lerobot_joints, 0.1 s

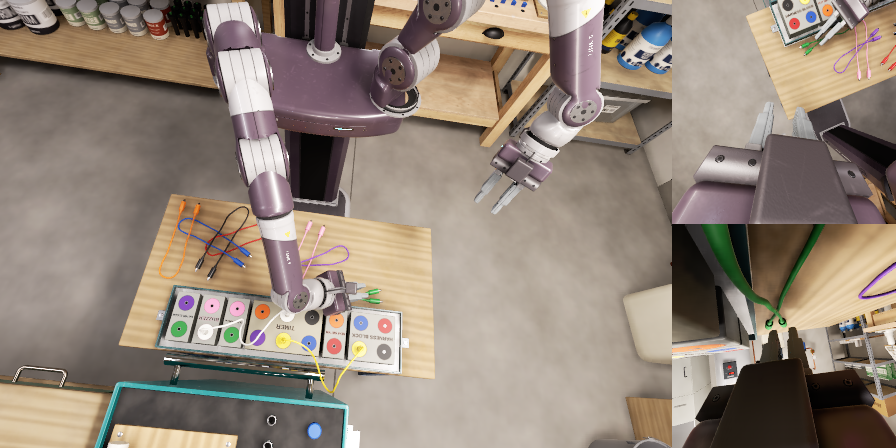R joints -21 82 15 39 -118 -62 -127, 498 162 42, -25 75 -62, -95 -31 1, 14. L joints 52 14 1 125 -139 -44 64, 342 385 292, 39 -24 -89, -55 -84 -2, 30. Torso joints 817. Base. Camera 706 28 873, -42 6 -90, -8 99 11
{"right_j1.pos": -20.5, "right_j2.pos": 81.5, "right_j3.pos": 15.0, "right_j4.pos": 39.3, "right_j5.pos": -117.6, "right_j6.pos": -62.3, "right_j7.pos": -127.5, "right_grip.pos": 15, "left_j1.pos": 52.0, "left_j2.pos": 14.0, "left_j3.pos": 1.4, "left_j4.pos": 124.8, "left_j5.pos": -139.5, "left_j6.pos": -44.0, "left_j7.pos": 63.9, "left_grip.pos": 32, "t1.pos": 816.9, "forward.pos": 0.0, "left.pos": 0.0, "turn_left.pos": 0.0}

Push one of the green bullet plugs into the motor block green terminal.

{"right_j1.pos": -21.8, "right_j2.pos": 85.7, "right_j3.pos": 12.9, "right_j4.pos": 36.1, "right_j5.pos": -117.7, "right_j6.pos": -62.4, "right_j7.pos": -126.1, "right_grip.pos": 15, "left_j1.pos": 51.9, "left_j2.pos": 14.0, "left_j3.pos": 1.4, "left_j4.pos": 124.8, "left_j5.pos": -139.5, "left_j6.pos": -44.0, "left_j7.pos": 64.0, "left_grip.pos": 32, "t1.pos": 816.9, "forward.pos": 0.0, "left.pos": 0.0, "turn_left.pos": 0.0}
